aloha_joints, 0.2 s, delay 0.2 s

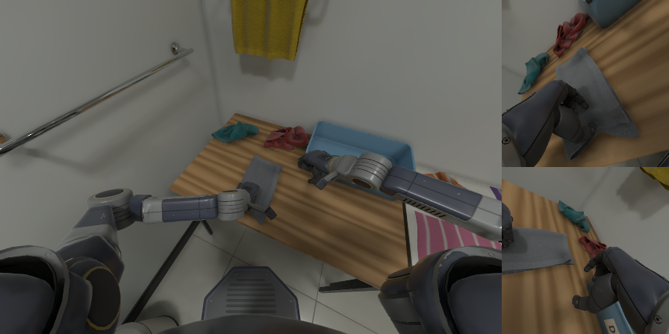R joints 73 84 -105 118 50 -37 37, 467 -200 121, 16 7 -98, 89 41 18, 33, tips 15 13 124, 15 80 126, 7 43 74, -10 40 66, -22 39 60. L joints 30 54 -106 110 15 -75 71, 398 -4 19, 2 -1 -100, -94 34 -2, 17, tips 16 -24 123, 16 -68 125, 6 -44 71, -10 -40 63, -21 -39 57. Torso joints 504. Base. Head 0 52. Camera 107 -1 618, 61 0 -79, 0 -100 0
[0.529, 0.947, -1.854, 1.928, 0.268, -1.306, 1.234, 0.18, 0.016, -0.024, 0.123, 0.016, -0.068, 0.125, 0.006, -0.044, 0.071, -0.010, -0.040, 0.063, -0.021, -0.039, 0.057, 1.283, 1.458, -1.841, 2.055, 0.879, -0.653, 0.637, 0.35, 0.015, 0.013, 0.124, 0.015, 0.080, 0.126, 0.007, 0.043, 0.074, -0.010, 0.040, 0.066, -0.022, 0.039, 0.060, 0.504, 0.000, 0.000, 0.000, 0.000, 0.908]

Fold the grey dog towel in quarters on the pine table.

[0.523, 0.945, -1.851, 1.914, 0.267, -1.298, 1.232, 0.00, 0.016, -0.034, 0.122, 0.016, -0.060, 0.123, 0.006, -0.044, 0.066, -0.010, -0.040, 0.059, -0.021, -0.040, 0.054, 1.282, 1.459, -1.840, 2.055, 0.881, -0.653, 0.637, 0.35, 0.015, 0.013, 0.124, 0.015, 0.080, 0.126, 0.007, 0.043, 0.074, -0.010, 0.040, 0.066, -0.021, 0.039, 0.059, 0.504, 0.000, 0.000, 0.000, 0.001, 0.908]
